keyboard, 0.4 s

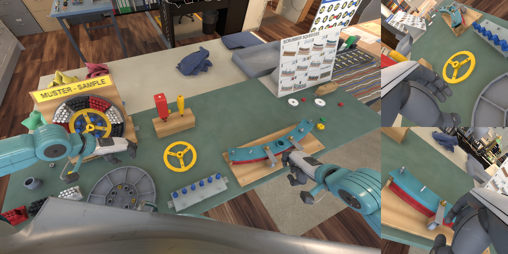R 324 522 182, 0 100 0, -4 0 100, 13, tips 17 27 106, 17 67 108, 7 44 74. L -232 523 232, 1 100 0, -85 1 -53, 30, tips 15 -24 125, 23 -69 126, 6 -69 126. Base. Camera 651, 0 82 58, 100 0 0

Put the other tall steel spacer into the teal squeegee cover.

L> a45 f6 s16 q7 x4 thumb 0 -2 0 index 0 1 0 middle 0 1 0
